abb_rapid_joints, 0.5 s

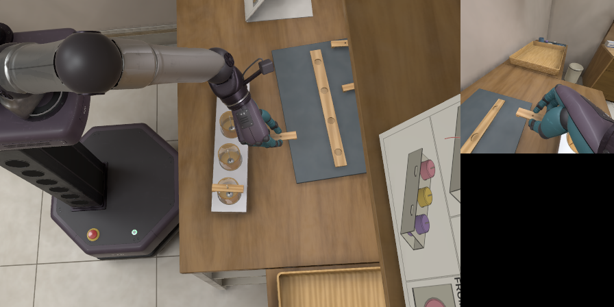R joints 28 51 36 107 72 -58 -2, 601 -101 917, 52 3 -85, 5 -100 0, 5, tips 16 33 125, 15 61 126, 7 45 64, -10 43 57, -21 42 52. Torso joints 726. Base. Camera 557 -516 2010, -6 33 -94, 100 -5 -8
MoveAbsJ [27.9,51.2,36.4,106.8,72.5,-57.9,-1.9], vmax, fine, tool0;
g_MoveTo 4.9;
Set_thumb [15.7,33.0,124.7];
Set_index [15.3,61.1,125.8];
Set_middle [6.6,44.6,63.6];
Set_ring [-10.1,42.7,56.9];
Set_little [-21.4,41.6,51.8];
Set_torso [726.5];
Set_base [0.0,0.0,0.0];

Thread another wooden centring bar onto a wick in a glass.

MoveAbsJ [34.3,38.8,40.0,128.0,75.6,-61.5,11.0], vmax, fine, tool0;
g_MoveTo 0.0;
Set_thumb [16.1,42.9,121.7];
Set_index [16.5,51.5,123.0];
Set_middle [6.5,44.4,63.0];
Set_ring [-10.2,42.8,56.5];
Set_little [-21.7,42.2,50.8];
Set_base [-0.1,-0.2,0.0];
